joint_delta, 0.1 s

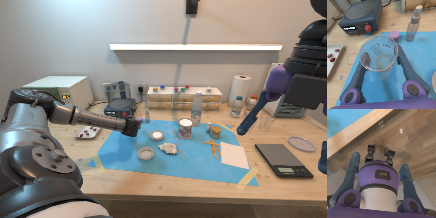R joints 116 1 -80 84 -65 102 -91, 371 67 353, 0 0 -100, 0 -100 0, 100. L joints 37 88 -69 105 12 -67 -68, 431 677 57, 43 75 -49, 87 -50 0, 61. Torso joints 204. Camera 102 66 520, 60 64 -48, 73 -69 0

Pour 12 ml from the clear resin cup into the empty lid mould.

L500500500500500500500497
